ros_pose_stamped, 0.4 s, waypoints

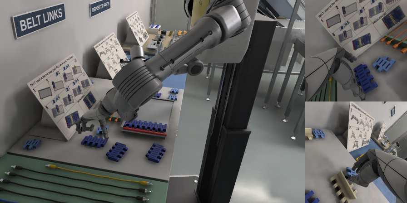R 382 -421 75, 3 -2 -100, 13 -99 2, 15, tips 16 35 134, 26 67 136, 7 66 135, -11 44 71. L 552 110 56, 2 -2 -100, -94 33 -3, 104, tips 9 11 133, 25 -111 135, 7 -113 135, -11 -43 71. Base. Camera 429 1035 729, -12 -87 -48, -99 10 6
right_pose: {position: {x: 0.3819, y: -0.4211, z: 0.0754}, orientation: {x: 0.998, y: 0.068, z: 0.012, w: 0.011}}
right_gripper: {position: 0.0155}
right_thumb: {thumb_x: 0.0160, thumb_y: 0.0349, thumb_z: 0.1341}
right_index: {index_x: 0.0255, index_y: 0.0670, index_z: 0.1362}
right_middle: {middle_x: 0.0069, middle_y: 0.0662, middle_z: 0.1352}
right_ring: {ring_x: -0.0109, ring_y: 0.0437, ring_z: 0.0712}
left_pose: {position: {x: 0.5519, y: 0.1101, z: 0.0556}, orientation: {x: -0.580, y: 0.814, z: -0.014, w: 0.005}}
left_gripper: {position: 0.1037}
left_thumb: {thumb_x: 0.0087, thumb_y: 0.0106, thumb_z: 0.1328}
left_index: {index_x: 0.0252, index_y: -0.1112, index_z: 0.1353}
left_middle: {middle_x: 0.0072, middle_y: -0.1126, middle_z: 0.1355}
left_ring: {ring_x: -0.0112, ring_y: -0.0432, ring_z: 0.0708}
base: {forward: 0.0000, left: 0.0000, turn_left: 0.000}

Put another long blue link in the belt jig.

right_pose: {position: {x: 0.3745, y: -0.4408, z: 0.0709}, orientation: {x: 0.970, y: 0.208, z: 0.088, w: -0.093}}
right_gripper: {position: 0.0480}
right_thumb: {thumb_x: 0.0129, thumb_y: 0.0165, thumb_z: 0.1341}
right_index: {index_x: 0.0255, index_y: 0.0841, index_z: 0.1350}
right_middle: {middle_x: 0.0069, middle_y: 0.0847, middle_z: 0.1352}
right_ring: {ring_x: -0.0109, ring_y: 0.0437, ring_z: 0.0713}
left_pose: {position: {x: 0.5516, y: 0.1093, z: 0.0559}, orientation: {x: -0.580, y: 0.814, z: -0.013, w: 0.006}}
left_thumb: {thumb_x: 0.0088, thumb_y: 0.0108, thumb_z: 0.1331}
left_index: {index_x: 0.0253, index_y: -0.1129, index_z: 0.1353}
left_middle: {middle_x: 0.0072, middle_y: -0.1127, middle_z: 0.1355}
base: {forward: 0.0000, left: -0.0002, turn_left: 0.001}
